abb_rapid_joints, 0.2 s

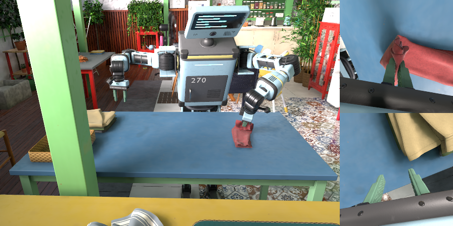R joints 117 135 -91 134 89 -89 17, 160 -545 129, 1 -1 -100, -30 -95 0, 52. L joints 123 29 -116 92 -59 84 -59, 429 162 64, -49 1 -87, 80 -39 -46, 8. Torso joints 408. Base. Camera 1696 -282 663, -92 3 -38, 3 100 -2
T_ROB_R: MoveAbsJ [116.7,134.6,-90.6,134.0,89.1,-89.1,17.1], vmax, fine, tool0;
T_ROB_R: g_MoveTo 52.0;
T_ROB_L: MoveAbsJ [123.4,29.3,-116.4,92.3,-59.4,83.7,-59.2], vmax, fine, tool0;
T_ROB_L: g_MoveTo 7.7;
Set_torso [407.8];
Set_base [0.0,0.0,0.0];

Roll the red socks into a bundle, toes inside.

T_ROB_L: MoveAbsJ [122.6,27.4,-116.6,89.1,-57.8,85.5,-58.0], vmax, fine, tool0;
T_ROB_L: g_MoveTo 6.7;
Set_base [0.0,0.1,0.0];
